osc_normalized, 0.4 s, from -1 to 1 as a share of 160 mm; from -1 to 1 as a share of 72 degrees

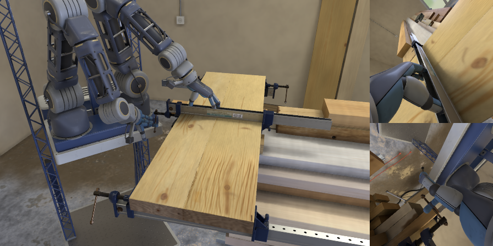R 449 133 1108, 16 91 -37, -90 -2 -43, 0, tips 72 60 67, 17 32 95, 3 104 102, -12 102 97. L 551 267 1171, 1 0 -100, -66 -75 -1, 81, tips 12 8 103, 18 -89 104, 3 -87 105, -11 -86 102. Camera 1314 -235 1635, -76 43 -49, 50 87 -1

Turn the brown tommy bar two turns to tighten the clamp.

[-0.239, 0.238, 0.017, 0.000, 0.000, 0.000, 1.00, 0.000, 0.000, 0.000, 0.003, 0.021, 0.012, 0.000, 0.000, 0.000, 0.000, 0.000, 0.000, 0.000, 0.001, 0.000, 0.000, 0.000, 0.000, -0.70, 0.000, 0.000, 0.000, -0.004, 0.014, 0.005, 0.004, 0.006, 0.004, 0.000, 0.000, 0.000]
